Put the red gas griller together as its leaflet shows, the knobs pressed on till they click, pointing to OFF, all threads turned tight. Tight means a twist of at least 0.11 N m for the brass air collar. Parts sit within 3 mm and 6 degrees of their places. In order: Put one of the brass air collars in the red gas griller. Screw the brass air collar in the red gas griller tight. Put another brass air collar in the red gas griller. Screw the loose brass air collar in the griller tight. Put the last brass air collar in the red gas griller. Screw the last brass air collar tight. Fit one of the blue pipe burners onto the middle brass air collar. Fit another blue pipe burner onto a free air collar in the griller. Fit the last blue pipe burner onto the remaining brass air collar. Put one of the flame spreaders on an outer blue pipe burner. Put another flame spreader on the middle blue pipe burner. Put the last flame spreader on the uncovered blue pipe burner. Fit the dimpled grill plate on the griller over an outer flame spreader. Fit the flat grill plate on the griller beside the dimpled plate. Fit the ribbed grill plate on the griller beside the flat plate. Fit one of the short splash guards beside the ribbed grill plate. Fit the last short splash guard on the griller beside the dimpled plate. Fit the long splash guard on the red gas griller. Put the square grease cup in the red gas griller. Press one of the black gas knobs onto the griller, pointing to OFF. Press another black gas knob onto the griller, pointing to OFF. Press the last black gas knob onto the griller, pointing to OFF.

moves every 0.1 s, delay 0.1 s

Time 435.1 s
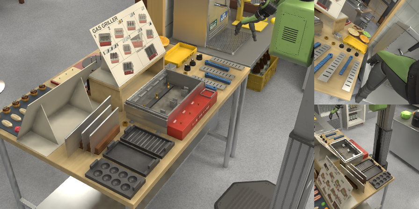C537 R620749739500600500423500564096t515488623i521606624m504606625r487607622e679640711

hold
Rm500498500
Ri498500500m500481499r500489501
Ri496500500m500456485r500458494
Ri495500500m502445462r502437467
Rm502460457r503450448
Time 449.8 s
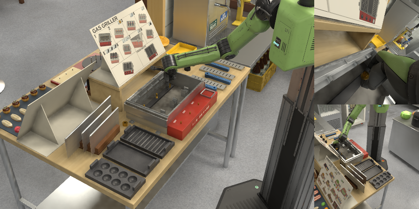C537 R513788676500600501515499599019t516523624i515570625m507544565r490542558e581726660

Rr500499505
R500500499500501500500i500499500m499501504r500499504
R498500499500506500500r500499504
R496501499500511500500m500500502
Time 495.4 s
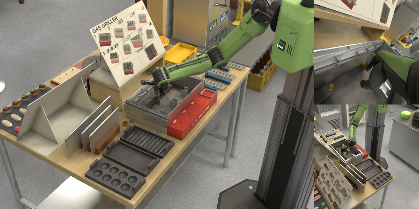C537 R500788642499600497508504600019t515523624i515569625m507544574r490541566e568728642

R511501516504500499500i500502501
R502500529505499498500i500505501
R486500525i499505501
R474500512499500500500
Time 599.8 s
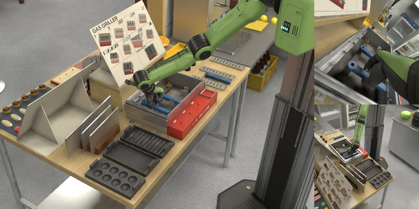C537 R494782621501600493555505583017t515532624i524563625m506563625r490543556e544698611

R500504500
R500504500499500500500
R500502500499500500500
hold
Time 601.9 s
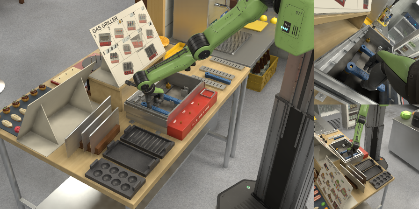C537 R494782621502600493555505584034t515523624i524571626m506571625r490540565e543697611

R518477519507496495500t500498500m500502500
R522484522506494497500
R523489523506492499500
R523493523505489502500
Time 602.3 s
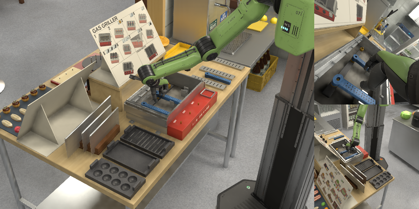C537 R501773629507600502549495587038t515520624i524573626m506573625r490540566e552705621

R523494523504486504500
R525495525503484505500
R528494528504483504500
R528494529504483503500
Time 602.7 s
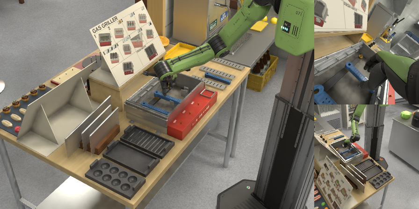C537 R511771640500600509530492595038t515520624i524573626m506573625r490540566e568710638

R527494527504482502500
R526493526504482500500
R523492523504483498500
R514494514503489498500
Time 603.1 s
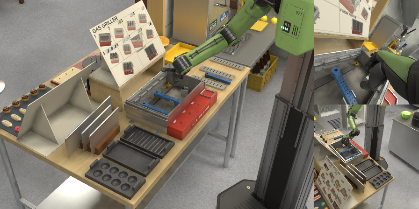C537 R522768652495599514505487599038t515520624i524573626m506573625r490540566e583707657

hold
hold
hold
hold
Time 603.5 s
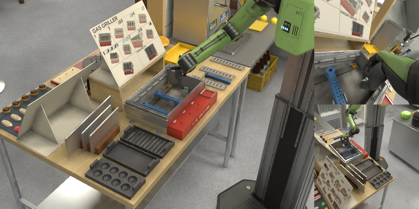C537 R525767654495599515498485599038t515520624i524573626m506573625r490540566e586704663

hold
B500500497
B500500488
R500500500 B500500474
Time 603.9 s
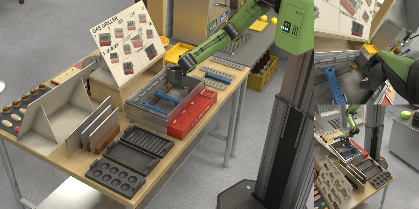C537 R525767655495599515498485599038t515520624i524573626m506573625r490540566e586704663

R501500501 B500500459
B500500447
B500500438
B500500430
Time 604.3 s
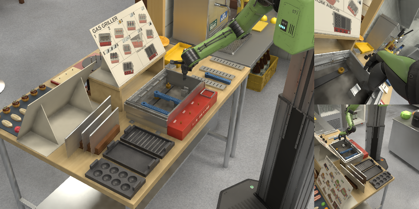C537 R535767669497599516511485598038t515520624i524573626m506573625r490540566e595704669

R500500500 B500500425
B500500422
R501500500 B500500424
B500500428
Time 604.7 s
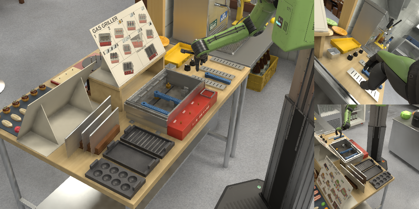C537 R555767691501599516532485593038t515520624i524573626m506573625r490540566e613704677

B500500433
B500500442
B500500452
R499499500 B500500465
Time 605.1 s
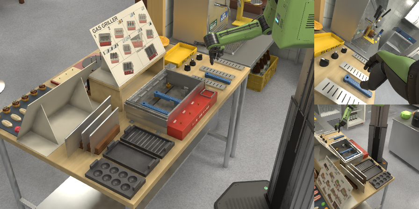C537 R576767706503599515549485586038t515520624i524573626m506573625r490540566e632704682

B500500479
hold
R498499499
hold
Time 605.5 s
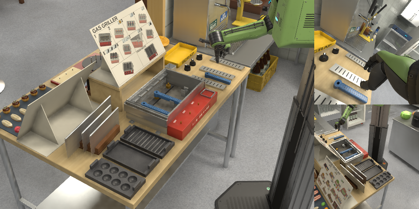C537 R583767709504599515554485583038t515520624i524573626m506573625r490540566e638704682

R500500499
hold
hold
R500500500
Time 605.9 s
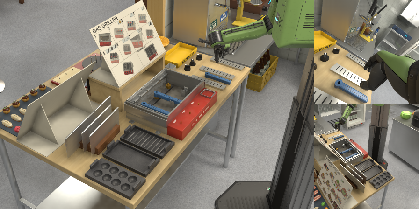C537 R582767709504599515553485583038t515520624i524573626m506573625r490540566e638704682

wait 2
R498517499497500501500t500502500i500499500m500499500
R497534499494501502500t500507499i500496499m500497499r500500499
R497543498493501502500t500502500i500498500m500498500r500500501
R496542499493501502500r500500501
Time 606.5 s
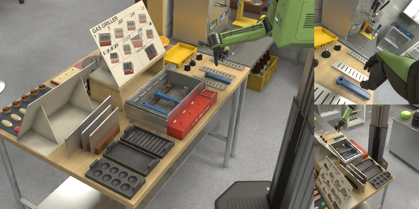C537 R582774709503599511554489583034t515523624i524572625m506572625r490540566e637706680

R497538499494500502500
R498533499495500502500
R500527499496500502500t500499500
R501521500497500501500t500504500i500495500m500496500
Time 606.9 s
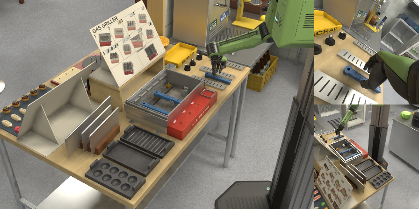C537 R580790708501600502555498584033t515523624i524571626m506571625r490540566e632710674

R501513501t500512500i500488500m500488500
R501506501i500487500m500488500
R500502501t500510500i500494500m500495500
Rt501504498i499497498m500499498r500500499
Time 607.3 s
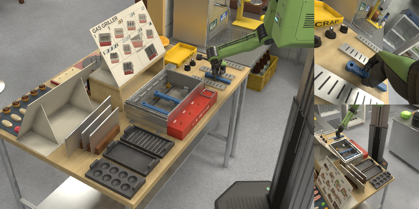C537 R581797708500600499555501584019t515530625i524563626m506563626r490540566e629712672

Rt502513495i498493497m500495497r500500497
Rt503521492i498489496m499490496
Rt503522492i498488496m499490496r500500497
R500499500t503522492i498487496m499490496r500500497
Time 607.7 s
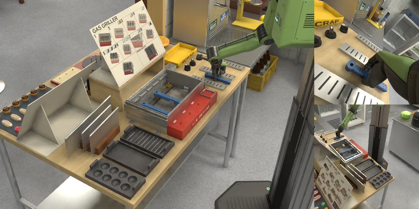C537 R580797708500600499555501584017t515531624i524563626m506563625r490540564e629712672

R500497500r500500497
R499487499502500500500r500500497
R497476498503500499500r500500497
R492466497504502499500
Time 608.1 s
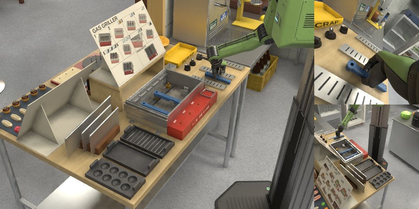C537 R580795708500600500555500584017t515531624i524562626m506563625r490540560e630711672

R486461495504504499500r500501497
R477462494503507499500
R470467492502509500500
R465471491501510503500r500501499
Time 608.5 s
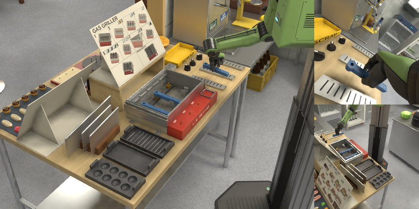C537 R575780707501600506559495580017t515531624i524563626m506563625r490541557e629710675

R465473490501510505500
R470474491501509505500
R476477493501507503500
R486485496500504502500
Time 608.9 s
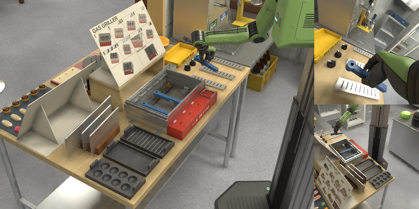C537 R561768703497600508570497571017t515531624i524563626m506563625r490542556e617710674

hold
R500499499
hold
hold
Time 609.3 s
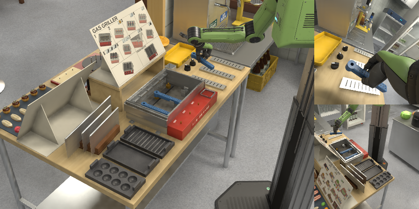C537 R557765703495600508573498568017t515531624i524563626m506563625r490542556e614710673

hold
Rt502522493r499501500
R500500499
hold
hold
